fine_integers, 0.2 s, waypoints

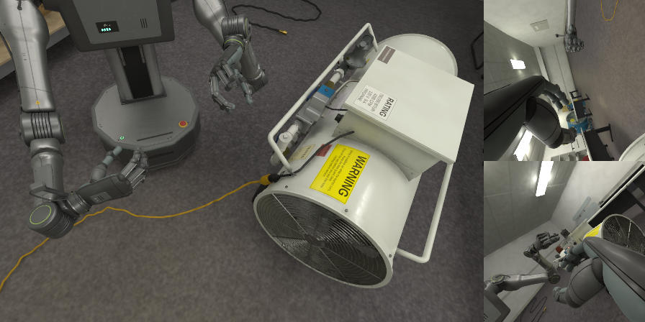R 641 -86 735, -83 55 -2, 53 81 23, 46, tips 18 24 148, 25 87 149, 5 87 149, -15 88 145, -33 90 130. L 644 243 840, 91 19 -36, -25 96 -12, 52, tips 19 -21 148, 28 -91 149, 7 -91 149, -12 -48 79, -26 -46 70. Camera 1114 -5 1355, -46 29 -84, 38 92 11
64056,-8561,73509,-2889,-16059,-6317,4570,1786,2365,14775,2485,8714,14923,460,8716,14921,-1472,8776,14453,-3256,8983,12986,64384,24301,83978,-3242,19110,554,5249,1853,-2061,14759,2843,-9105,14917,746,-9075,14898,-1170,-4785,7864,-2571,-4594,7041

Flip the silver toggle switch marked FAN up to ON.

64071,-8562,76496,-2892,-16053,-6324,4589,1758,2327,14783,2489,8707,14926,524,8744,14841,-1505,8762,14436,-3223,8993,12975,64418,24269,86962,-3249,19097,560,5276,1873,-1981,14805,2823,-9111,14923,742,-9055,14893,-1175,-4784,7867,-2547,-4597,7054
